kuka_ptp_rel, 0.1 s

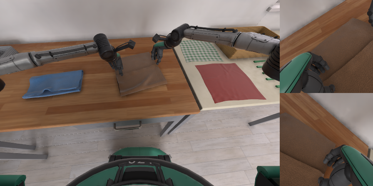R joints 97 30 -106 69 91 -41 23, 653 -98 849, -12 11 -99, 93 36 -7, 36, tips 15 21 124, 21 72 125, 4 72 125, -13 73 122, -28 75 109. L joints 87 41 -91 100 52 -68 80, 563 106 849, -10 -15 -98, -97 -19 13, 39, tips 15 -20 124, 21 -74 125, 4 -74 125, -13 -74 122, -28 -77 110. Torso joints 230. Base. Head 0 49. Camera 137 0 1267, 55 0 -84, 0 -100 0

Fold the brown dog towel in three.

R: PTP_REL {A1 -0.02, A2 -0.85, A3 0.33, A4 -1.15, A5 0.09, A6 -0.16, A7 -1.09}
R: GRIP(37.5)
R: SET_index({index_x 0.0, index_y 0.9, index_z 0.0})
R: SET_middle({middle_x 0.0, middle_y 0.9, middle_z 0.0})
L: PTP_REL {A1 0.32, A2 -0.23, A3 0.21, A4 -1.20, A5 0.27, A6 0.34, A7 -1.54}
L: GRIP(39.8)
